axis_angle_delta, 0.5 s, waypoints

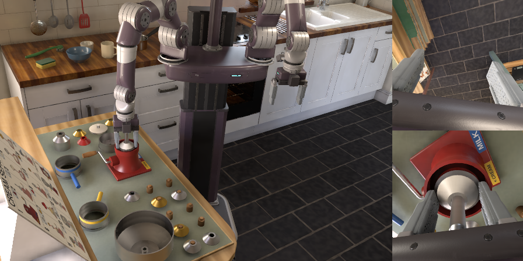R 319 -385 125, 1 0 -100, -8 100 0, 61. L 405 197 363, 0 0 -100, 0 100 0, 94. Base. Camera 1621 -333 1012, -83 14 -53, 13 99 6

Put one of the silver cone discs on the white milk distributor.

right position: 0.5 0.1 8.7; rotation: -0.13 -0.17 -0.98 0.5
left position: 0.0 0.0 0.0; rotation: -0.58 -0.81 0.00 0.1
base: 0.0 0.0 0.0
